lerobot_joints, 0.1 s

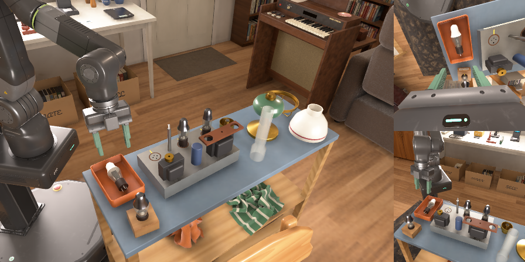R joints 11 17 95 -6 62 45, 457 -167 182, 9 -12 -99, 81 59 0, 64. Torso joints 364. Camera 738 -740 747, -8 77 -64, 99 14 5
{"j1.pos": 11.3, "j2.pos": 17.0, "j3.pos": 94.6, "j4.pos": -6.3, "j5.pos": 62.1, "j6.pos": 45.3, "grip.pos": 58, "t1.pos": 364.0}

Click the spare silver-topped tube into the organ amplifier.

{"j1.pos": 15.8, "j2.pos": 23.5, "j3.pos": 85.4, "j4.pos": -3.8, "j5.pos": 66.4, "j6.pos": 39.7, "grip.pos": 58, "t1.pos": 364.1}
